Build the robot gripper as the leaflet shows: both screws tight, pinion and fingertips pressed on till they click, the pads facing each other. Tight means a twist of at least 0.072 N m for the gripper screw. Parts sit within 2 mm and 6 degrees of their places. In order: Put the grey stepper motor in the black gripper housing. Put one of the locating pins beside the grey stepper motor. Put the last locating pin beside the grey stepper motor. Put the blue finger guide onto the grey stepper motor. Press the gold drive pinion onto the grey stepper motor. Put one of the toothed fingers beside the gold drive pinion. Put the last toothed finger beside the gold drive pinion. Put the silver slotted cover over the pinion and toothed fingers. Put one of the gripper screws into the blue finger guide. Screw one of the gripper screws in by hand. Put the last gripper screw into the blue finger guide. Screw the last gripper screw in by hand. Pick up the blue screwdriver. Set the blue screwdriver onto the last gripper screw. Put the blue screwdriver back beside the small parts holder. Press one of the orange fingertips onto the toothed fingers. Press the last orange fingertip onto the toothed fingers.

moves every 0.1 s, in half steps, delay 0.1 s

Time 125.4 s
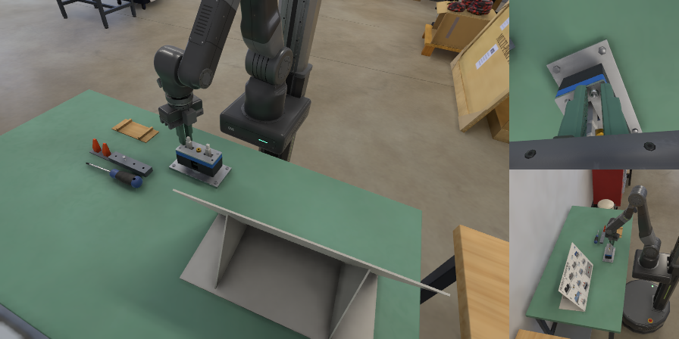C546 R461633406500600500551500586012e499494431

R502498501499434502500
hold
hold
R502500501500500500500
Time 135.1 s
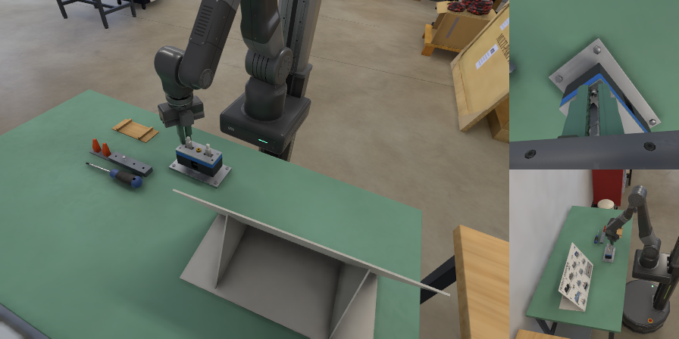C546 R462634406500600500594500535007e499494431

R502498501500604500510
R502498501500564500505
R502498501500522500500
hold
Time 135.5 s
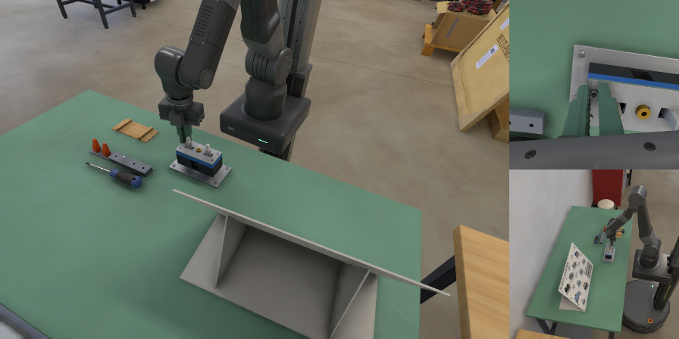C546 R462634406500600500597500476013e499494431

hold
R500500500
hold
hold
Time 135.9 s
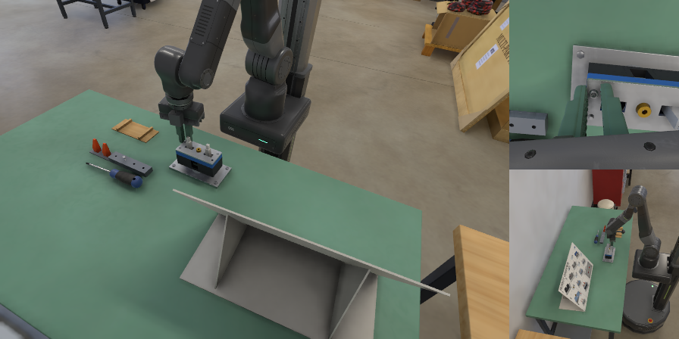C546 R462634406500600500597500476012e499494431

hold
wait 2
R502498501500454500500
R502498501500408500500
R502500501500390500500
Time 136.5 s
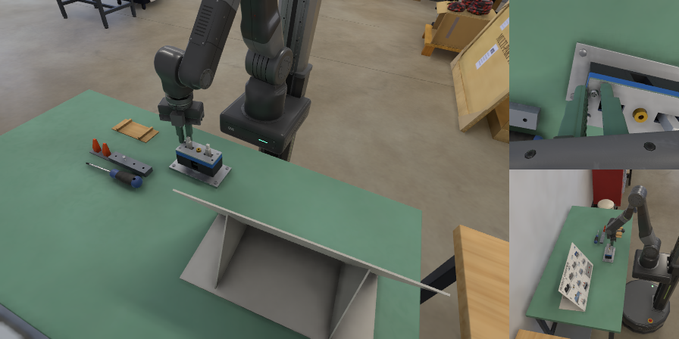C546 R462634406500600500600500509012e499494431

R500500500500388500500
R500500500500388500500
R502500501500388500500
R502498501500388500500
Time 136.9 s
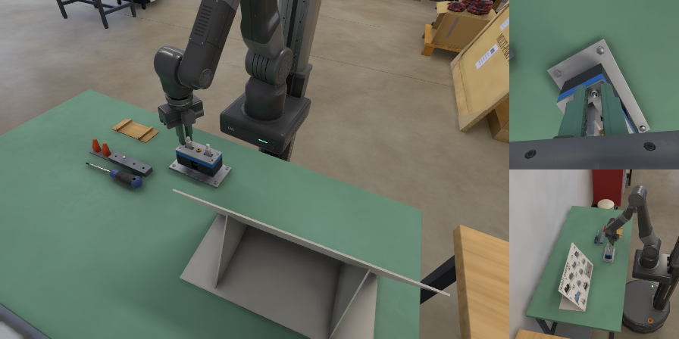C546 R462634406500600500560500580012e499494431

R500498500499396502487
R500500500499436502500
R500500503500476500500
hold
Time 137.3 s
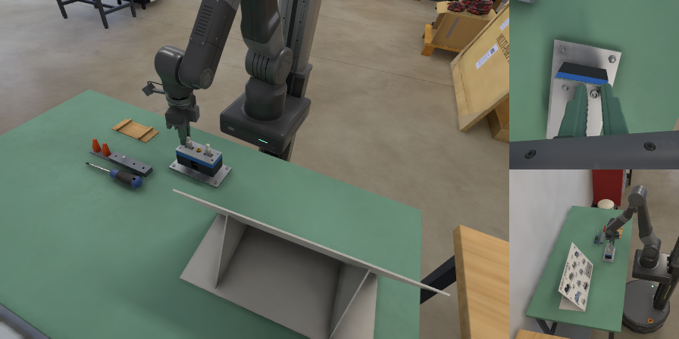C546 R461634406500600500514500599011e499494431

hold
hold
R502498501500508500500
R502498501500548500500
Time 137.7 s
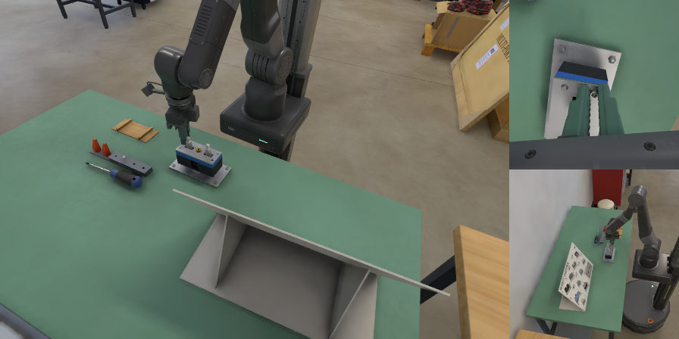C546 R461634406500600500516500599007e499494431

R502498501500590500500
R502498501500608500500
R502498501500610500500
R502498501500612500500
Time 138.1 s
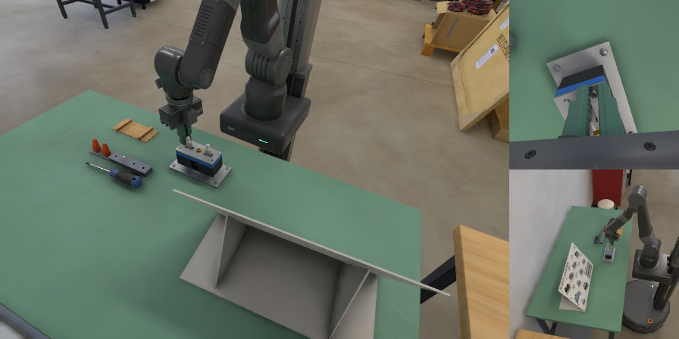C546 R461634406500600500578500563007e499494431

R502498501500612500500
R502498501500612500500
R502498501498604499510
R502498501498564499505
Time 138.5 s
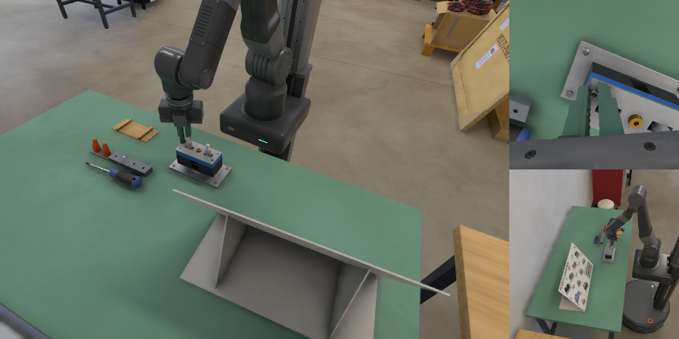C546 R462634406500600500599500486007e499494431

R502498501500524500500
hold
hold
R500500500
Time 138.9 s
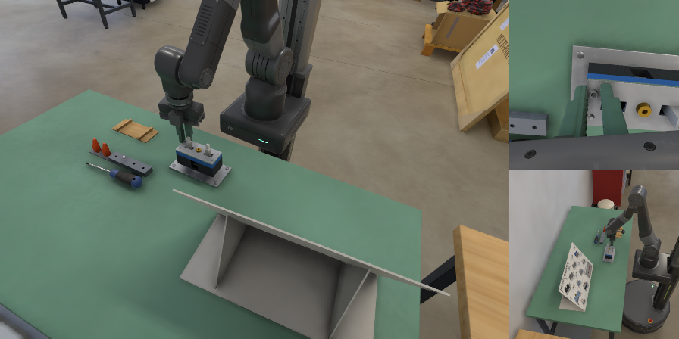C546 R462634406500600500597500475012e499494431

R500500500500492500500
R500500500500452500500
R502500501500410500500
R502498501500392500500
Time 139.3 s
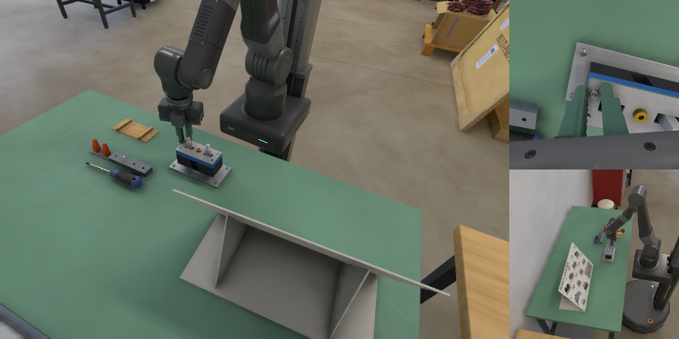C546 R462634406500600500600500510012e499494431

R502498501500390500500
R500498500499388502500
R500500500499388502500
R502500501500388500500
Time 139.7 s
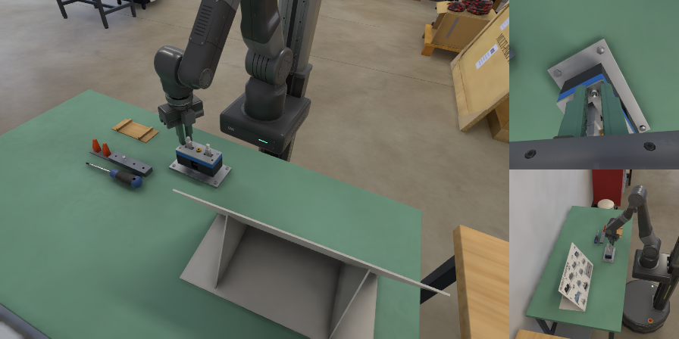C546 R461634406500600499560501580012e499494431

R502500501500396500487
R500498500500436500500
R500498503500476500500
hold
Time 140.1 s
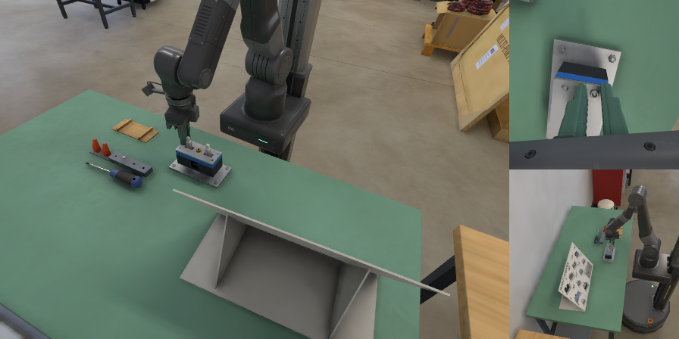C546 R461634406500600500514500599008e499494431

hold
hold
R502500501500508500500
R502500501500548500500
R502500501500588500500
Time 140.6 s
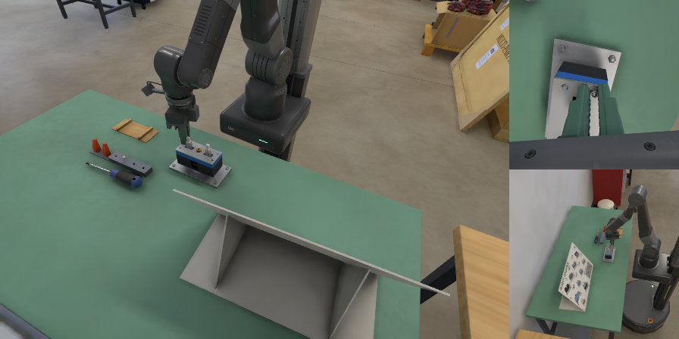C546 R461634406500600499520500598007e499494432

R502500501500608500500
R502500501500612500500
R502500501500612500500
R502500501500612500500
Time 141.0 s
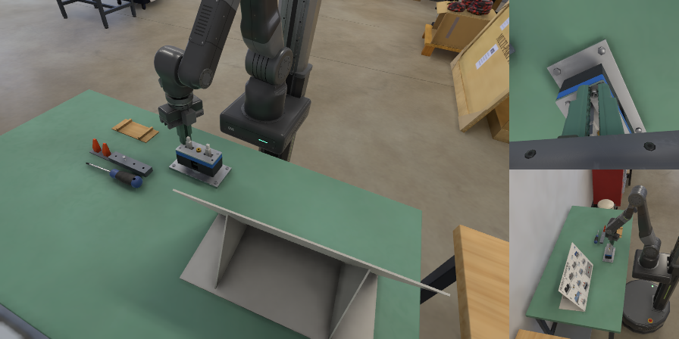C546 R461634406500600500584501554007e499494431

R502500501500612500500
R502500501500604500510
R502500501500564500505
R502500501500522500500
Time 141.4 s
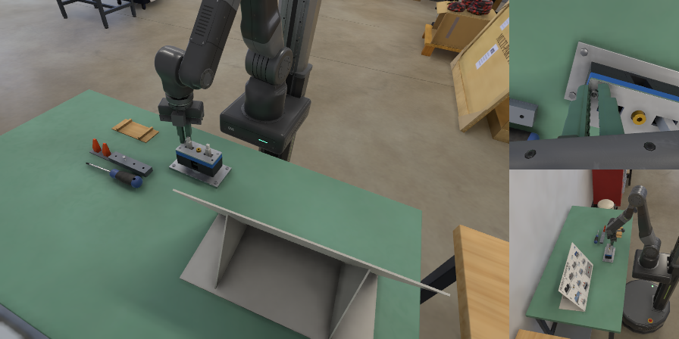C546 R462634406499600500598501480011e499494431

R500500500500504500500
R500498500
hold
hold
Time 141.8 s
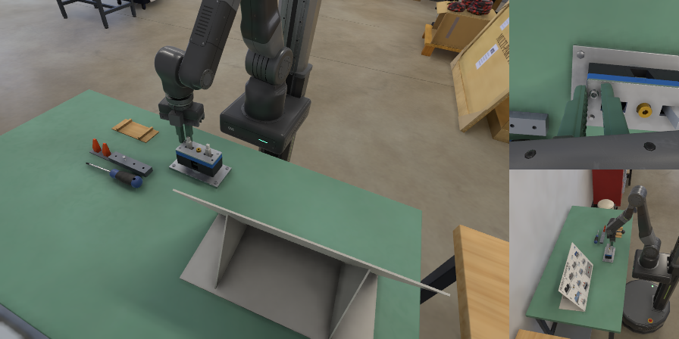C546 R462634406500600500597500475012e499494431

hold
R502500501500452500500
R502500501500406500500
R500500500500390500500
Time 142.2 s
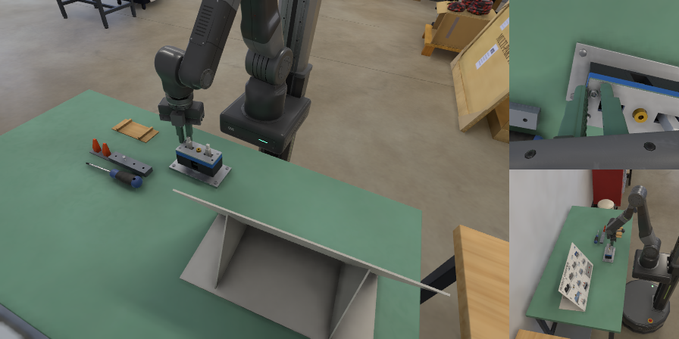C546 R462634406500600500600500510012e499494431

R500500500500390500500
R502498501500388500500
R502498501500388500500
R502500501500388500500
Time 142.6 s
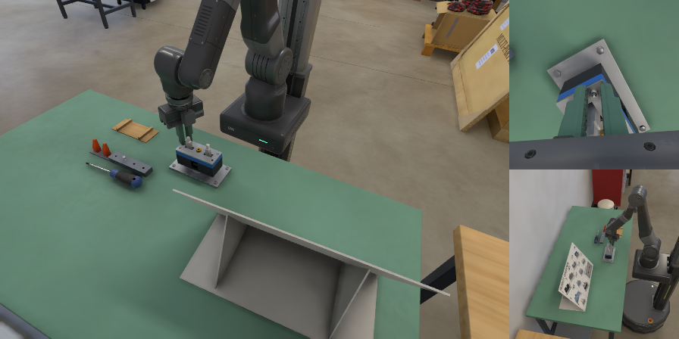C546 R462634406500600500560500580012e499494431

R500500500500396500487
R500498500499434502500
hold
hold
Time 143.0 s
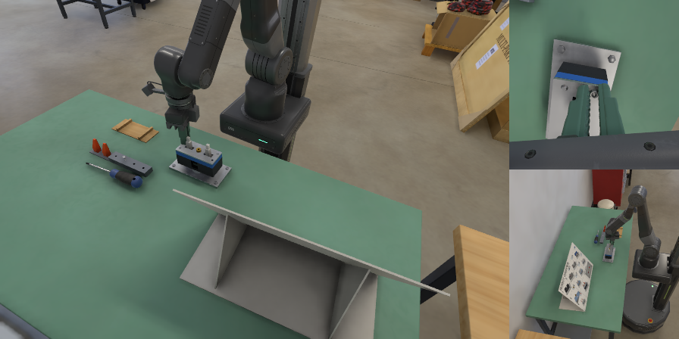C546 R461634406500600499514501599008e499494431

R502500501500508500500
R502500501500546500500
R502500501500588500500
R502500501500608500500
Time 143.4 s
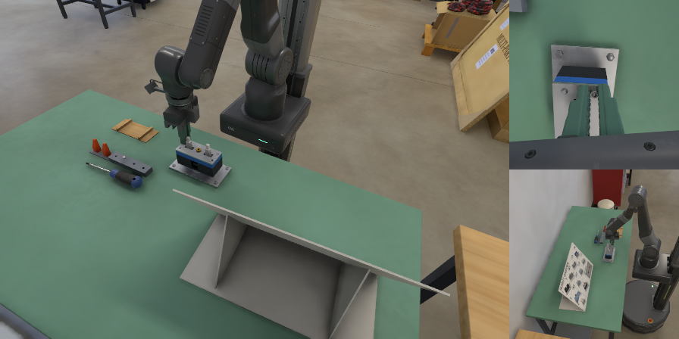C546 R461634406499600500546501589007e499494431

R502500501500612500500
R502500501498612499500
R502500501498612499500
R502500501500612500500
